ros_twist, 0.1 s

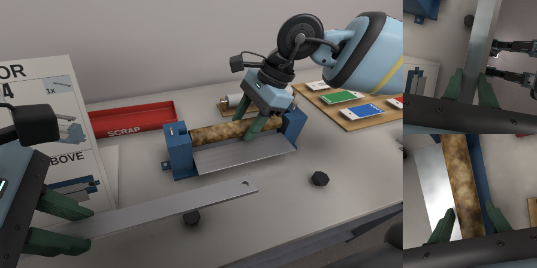R 501 -215 82, 0 35 -94, 100 1 0, 56. L 328 98 142, 0 -34 -94, -100 0 0, 27. Base. Head -16 45. Camera 207 -23 390, 68 -20 -70, -28 -96 0

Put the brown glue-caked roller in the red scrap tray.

right_twist: {linear: {x: 0.000, y: 0.000, z: 0.000}, angular: {x: 0.00, y: 0.00, z: 0.00}}
right_gripper: {position: 0.019}
left_twist: {linear: {x: 0.000, y: 0.000, z: 0.000}, angular: {x: 0.00, y: 0.00, z: 0.00}}
left_gripper: {position: 0.000}
cmd_vel: {linear: {x: 0.000, y: 0.000}, angular: {z: 0.00}}
head: {pan: 0.00, tilt: 0.00}
